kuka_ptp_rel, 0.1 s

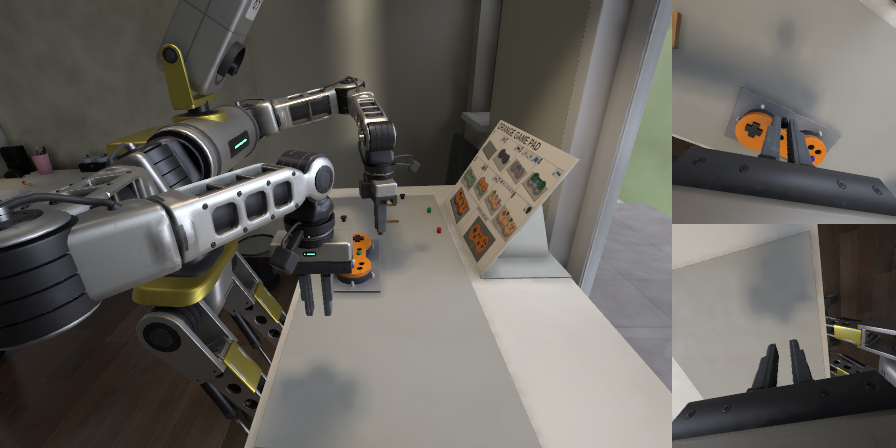R joints 112 79 -110 138 -86 88 -32, 292 -277 123, 0 0 -100, -100 1 0, 17. L joints 100 24 -104 105 -83 79 -87, 396 51 98, 0 0 -100, 23 -97 0, 10. Torso joints 384. Base. Camera 375 -712 470, -10 90 -43, 99 8 -7

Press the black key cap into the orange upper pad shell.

R: PTP_REL {A1 0.03, A2 0.04, A3 0.02, A4 0.05, A5 0.01, A6 0.03, A7 0.01}
L: PTP_REL {A1 0.36, A2 -4.18, A3 0.06, A4 -0.54, A5 0.39, A6 -0.62, A7 -3.35}
L: GRIP(0.0)
